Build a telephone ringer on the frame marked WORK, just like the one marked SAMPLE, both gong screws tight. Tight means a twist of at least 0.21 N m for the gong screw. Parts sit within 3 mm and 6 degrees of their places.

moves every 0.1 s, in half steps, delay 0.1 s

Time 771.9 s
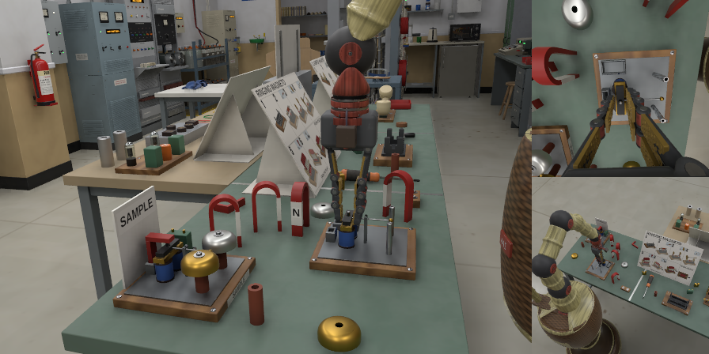C518 R533579444500600501596500471021e591423434

R499422506511504492540
R467416527516508491540
R439428551520508488535
R410452573524510485500
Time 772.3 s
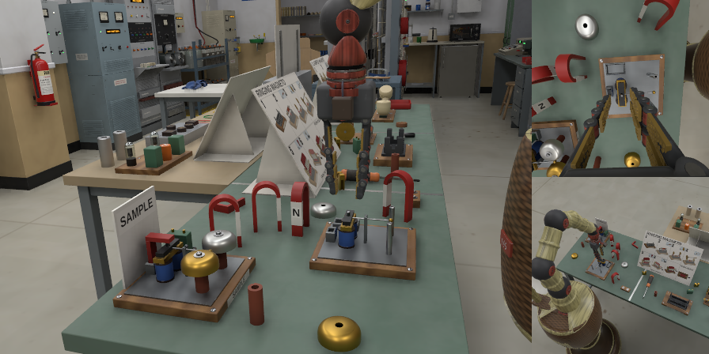C518 R531565446503600507595499468039e596416431

R400478581524510485500
R396494584524510487500
R398496583524510489500
R400494583526510489500
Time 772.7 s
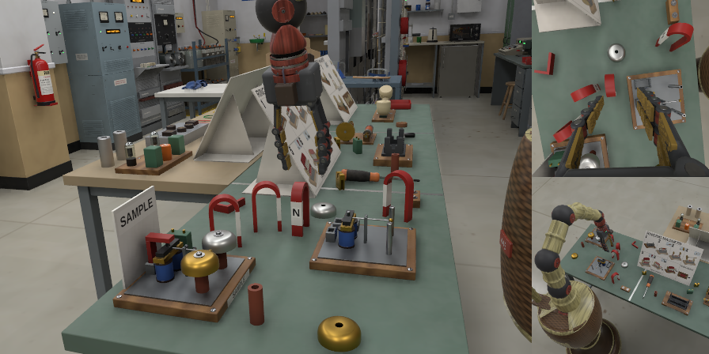C518 R512559461514597521592495462061e581423434

R398496583527508491500
R396498584527508491500
R398500583527508491500
R407506576525508491500
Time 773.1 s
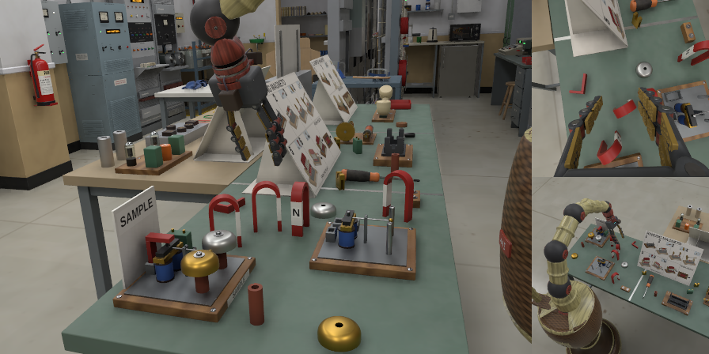C518 R491559477524590535589494455066e561438438

R416512570523506493500
R431530561524504495500
R443556550524504495500
R460580536523506493500
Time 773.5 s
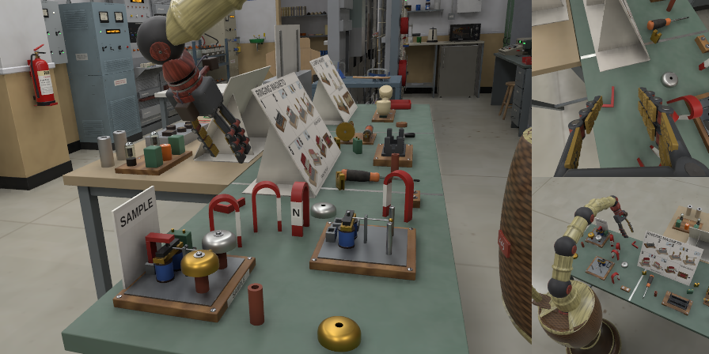C518 R473561491532582547586495450066e546458442

R478590521521504494500
R496584509520502496500
R504562501514502497500
R506538499510502500500
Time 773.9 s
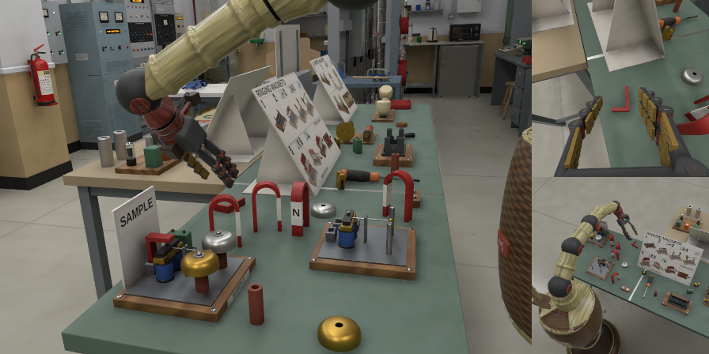C518 R467578496538573556584498446066e536481442

R504518501
hold
R503498504500498500500
hold
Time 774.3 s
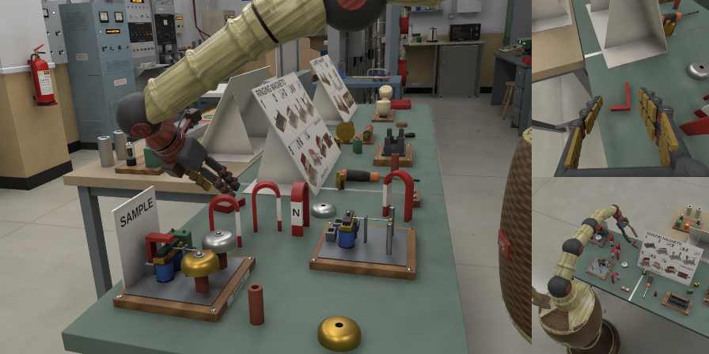C518 R467583496539571559584500445066e535488441

hold
hold
R505510503
R505522505
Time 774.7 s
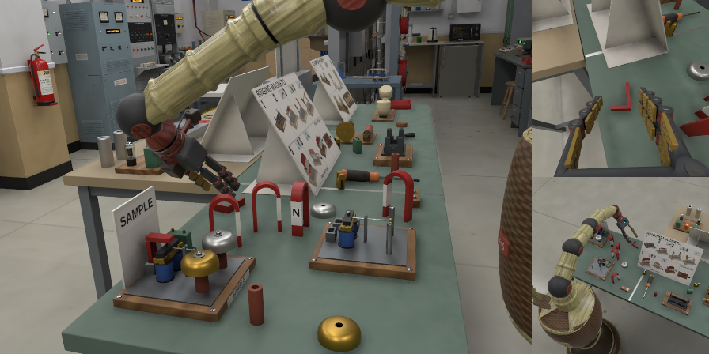C518 R467584496539571559584500446066e535488441

R505532505
R505532503
R504526501
R506518501
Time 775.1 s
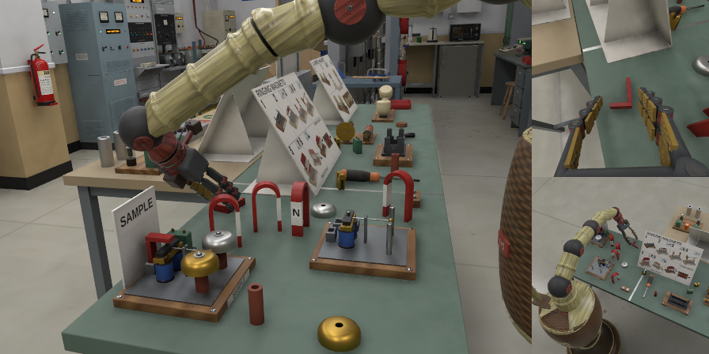C518 R468591497539571559584499446066e534493442

R504506501
hold
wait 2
R502496502498500500460
R502496502500500500460
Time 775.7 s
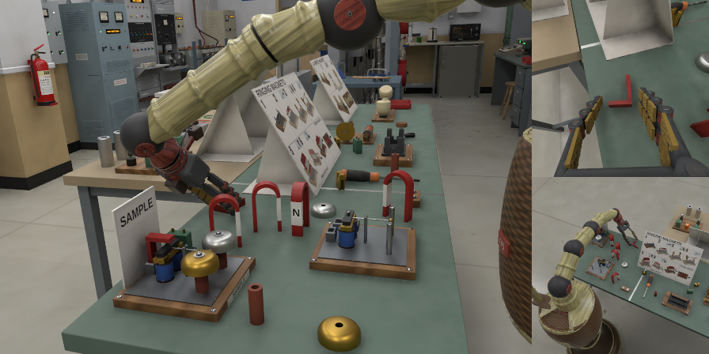C518 R468592497539571559584500446066e534495442

R504496501500500500460
hold
hold
R504496501500500500460
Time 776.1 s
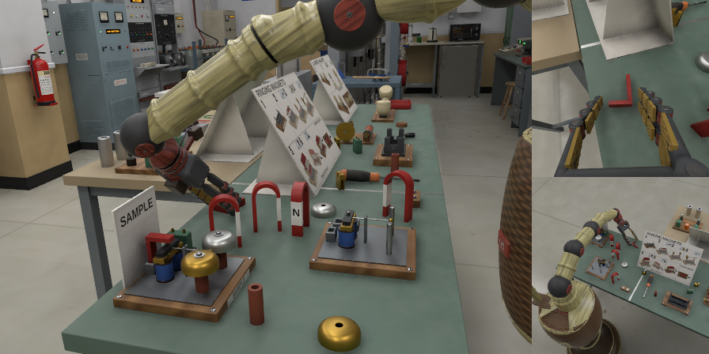C518 R468593497539571559584499446063e534495442

R504496501500500500460
R504496501500500500460
R502496502500500502490
R504496501500500502490
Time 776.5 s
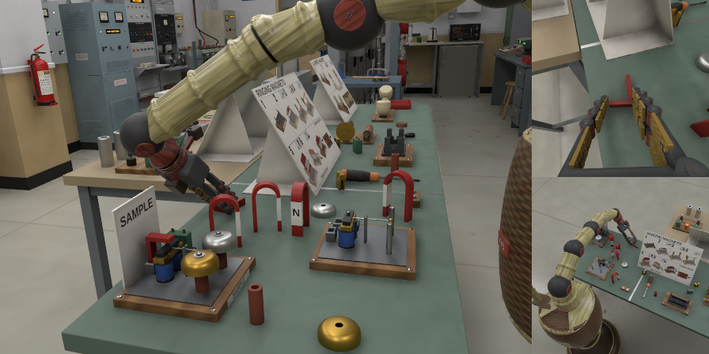C518 R468592497539571559584499446043e534495442

R504496501500500500490
hold
hold
hold
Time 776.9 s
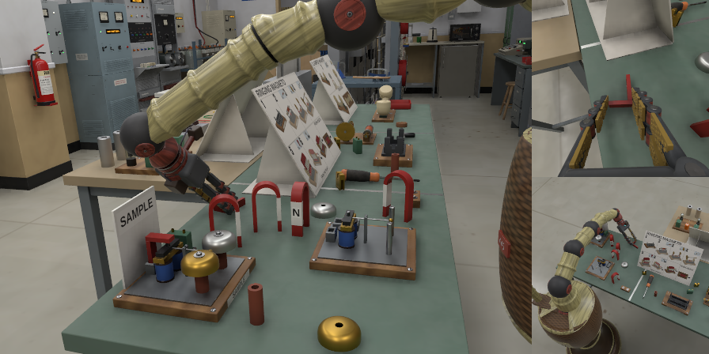C518 R468592497539571559584499446043e534495442

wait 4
Re504534499
Re504534499
hold
hold
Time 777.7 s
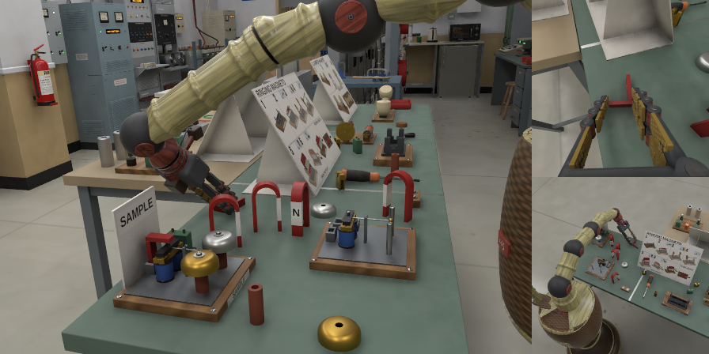C518 R468592497539571559584499446043e535496442

R504484501
R504470501500502502500
R504450501504508509500
R504436501509518516500
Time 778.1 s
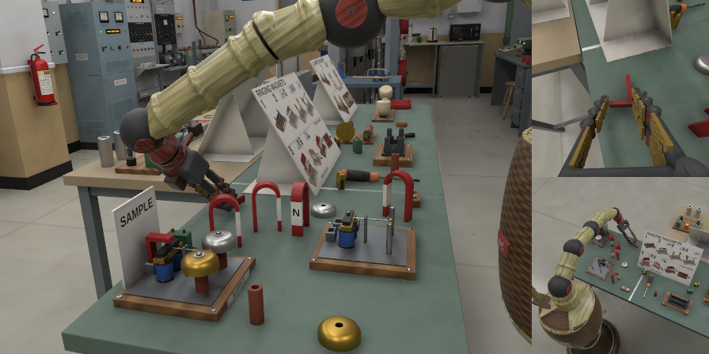C518 R468589497539571559584500445043e535494442

R502414502518530529500
R504396499524542540500e511454496
R505376497528550549500e517440495
R513372491529556551500
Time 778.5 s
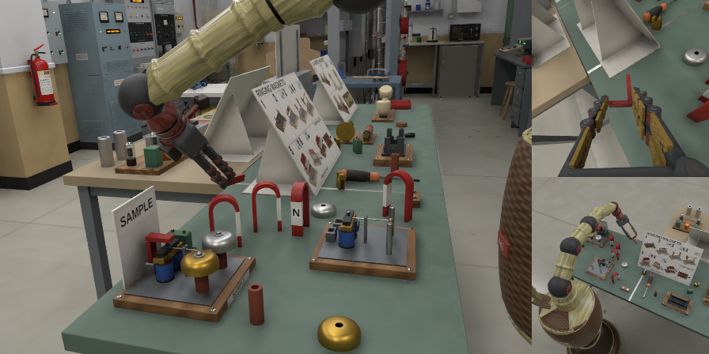C518 R468573497536571560566526430043e538481441

R530376476531558553500
R551396457529558553500
R571428437529554553500
R584454422527554552500
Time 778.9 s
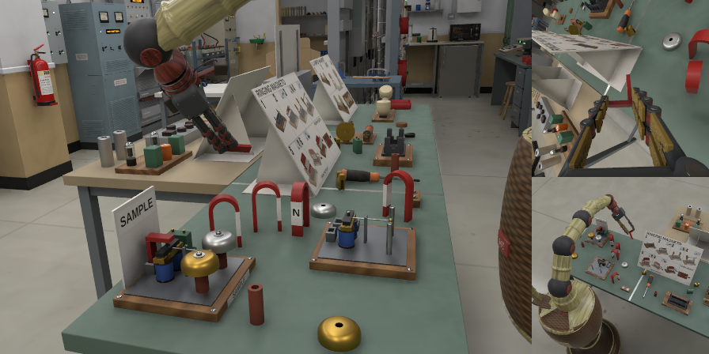C518 R474551491532572562520559422043e547461437

R593482414527556552500
R595492412525558554500
R595498412525558556500
R597498411523558557500
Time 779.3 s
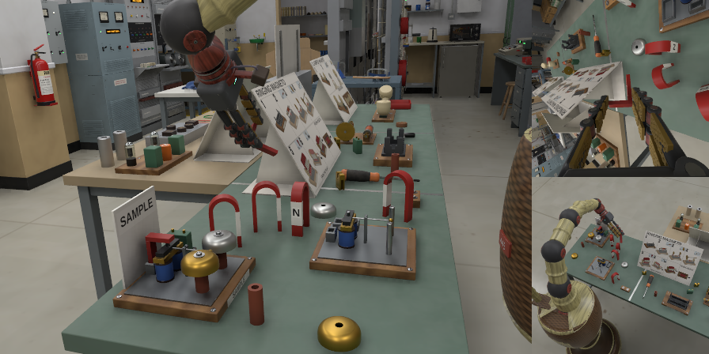C518 R492547474528571564467570437043e562446428

R597498411523558557500
R599498411521558555500
R599500411522556557500
R595506414520556557500
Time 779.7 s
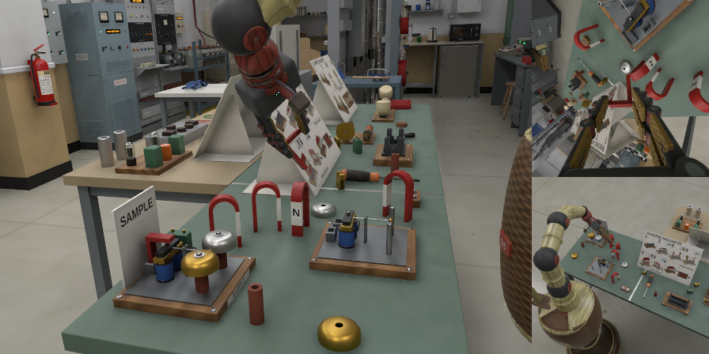C518 R511547456525571566423555470043e578438420

R588530421520556557500
R574556432517556556500
R547578458516552550500
R519582482513544542500
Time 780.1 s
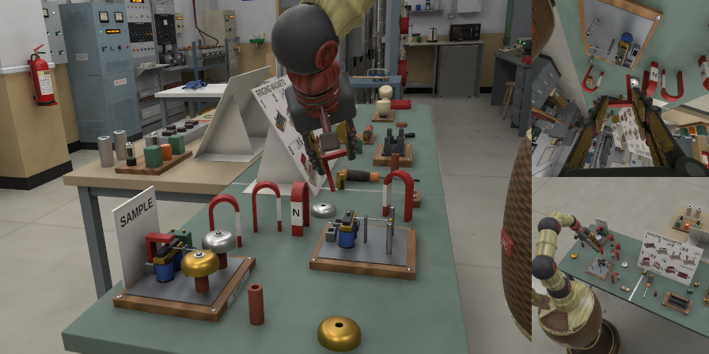C518 R527555441522571567403521509043e590437413

R504568497508530531500
R502544502506516521500
R504518501502506512500
R506506501
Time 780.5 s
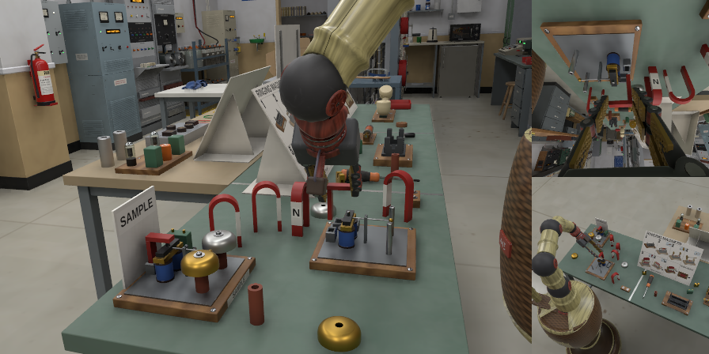C518 R528567440521571568404501528043e587444411

hold
hold
R502496502500502500500
R502496502
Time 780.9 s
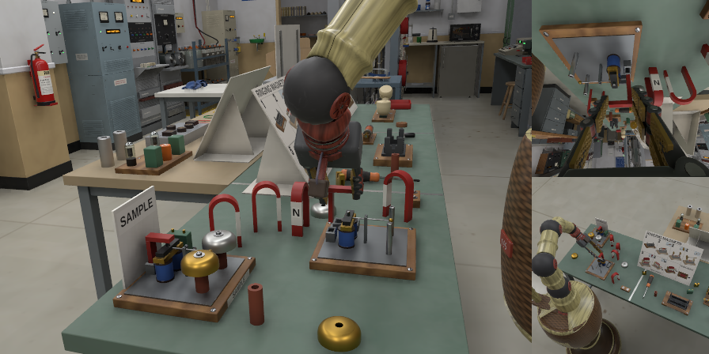C518 R528568440520571568404500529043e587445411

R502500502500500500500
R503506505498498500500
R505512507
R503514505
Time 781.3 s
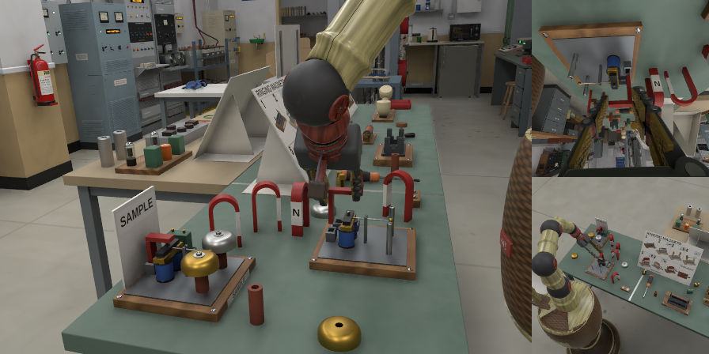C518 R528569440520571567404501529043e586445411

R502514502
R502512502
R502508502
R502506502
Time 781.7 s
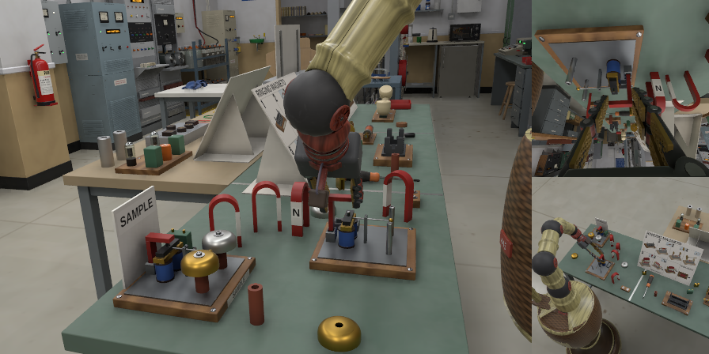C518 R528573440520571567404501529043e585447411

R502504502
hold
hold
hold
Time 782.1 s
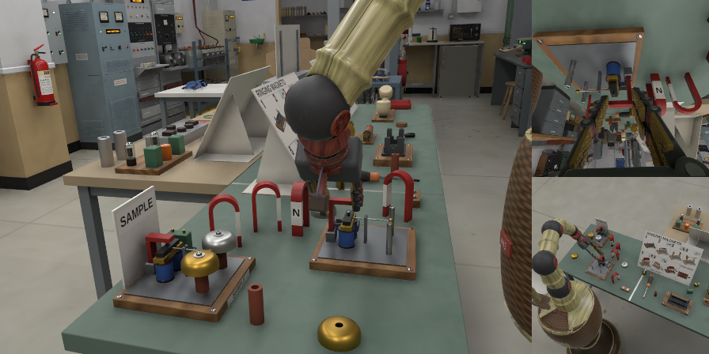C518 R528574440520571567404500529043e585448411

R502506502
R502516502
R502518502
R502512500
hold
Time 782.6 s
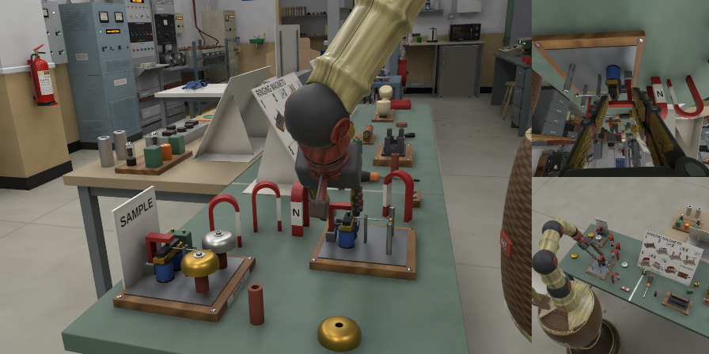C518 R528577440520571567404501529043e583449411

hold
hold
R502498502500500500510
R502498502500500500508
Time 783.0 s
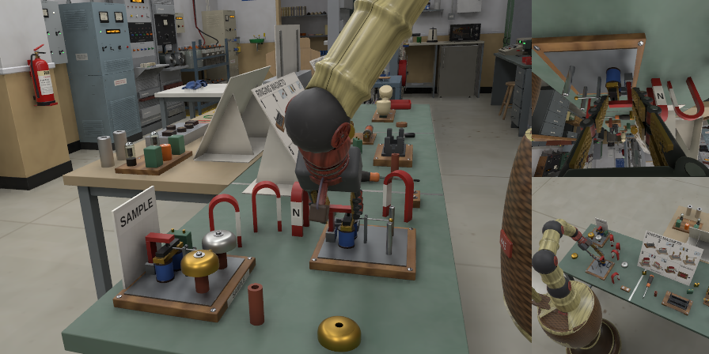C518 R528578440520571567404500528043e583450411

hold
hold
Re490496500
hold
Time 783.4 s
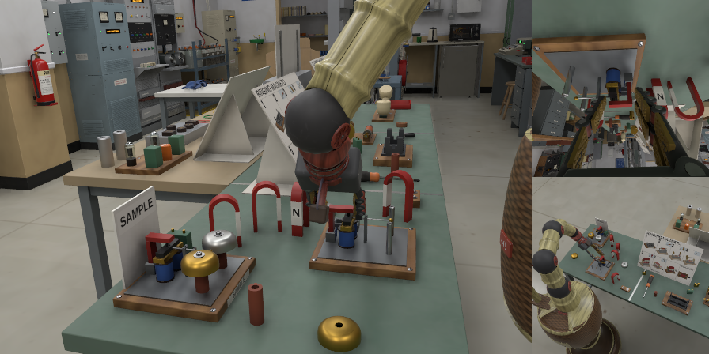C518 R528578440520571567404500528053e583450411

R502496502
hold
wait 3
R502480502500500500511
R503462504500502498500
